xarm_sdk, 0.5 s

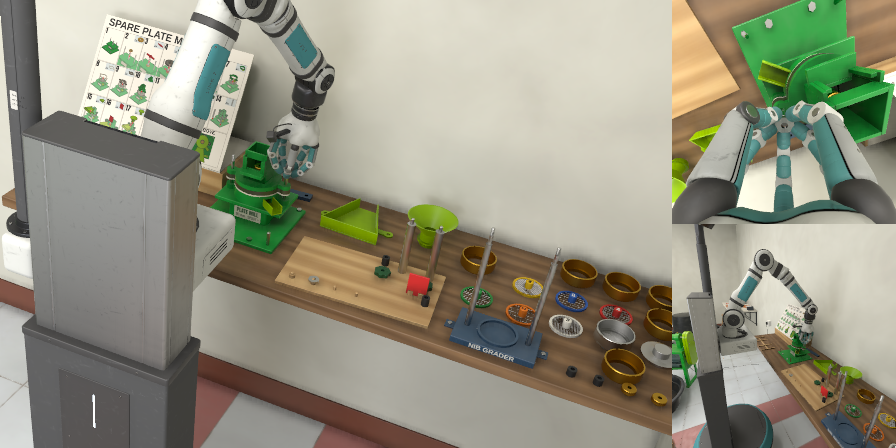R 538 -68 155, 0 15 -99, 95 29 4, 18, tips 0 -17 147, 17 -6 146, 10 14 147, -10 13 146, -15 -5 146. Base. Camera -1106 -655 1119, 82 22 -53, 34 -93 13
arm.set_servo_cartesian([538.2, -67.9, 154.5, 177.4, -8.0, 107.5])
arm.set_gripper_position(98)
arm.move_thumb(0.0, -17.4, 146.7)
arm.move_index(16.6, -5.7, 146.2)
arm.move_middle(9.6, 14.1, 146.5)
arm.move_ring(-10.4, 13.3, 146.4)
arm.move_little(-15.1, -5.2, 146.3)
base.move(0.0, 0.0, 0.0)

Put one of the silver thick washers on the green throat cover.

arm.set_servo_cartesian([538.0, -68.0, 150.3, 177.4, -7.9, 107.5])
arm.set_gripper_position(18)
arm.move_thumb(0.0, -7.1, 141.6)
arm.move_index(5.7, -1.4, 140.1)
arm.move_middle(2.2, 1.9, 138.7)
arm.move_ring(-2.8, 1.8, 139.4)
arm.move_little(-7.2, -2.1, 142.3)
base.move(0.1, -0.1, 0.0)
